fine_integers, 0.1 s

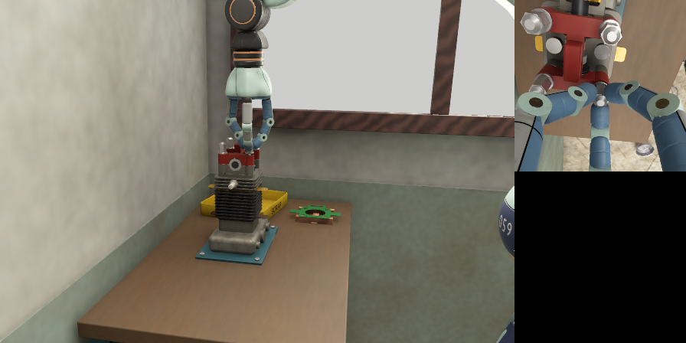R 561 -138 235, -1 -1 -100, -85 53 0, 8, tips 0 -12 147, 10 7 147, -10 6 147. Base. Camera 520 792 411, 2 -97 -25, -100 -3 1
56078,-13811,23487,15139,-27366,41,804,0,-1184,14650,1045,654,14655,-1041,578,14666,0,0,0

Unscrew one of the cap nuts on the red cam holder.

56062,-13814,23762,15087,-27406,61,0,0,-883,14550,647,354,14457,-638,281,14466,8,-2,0
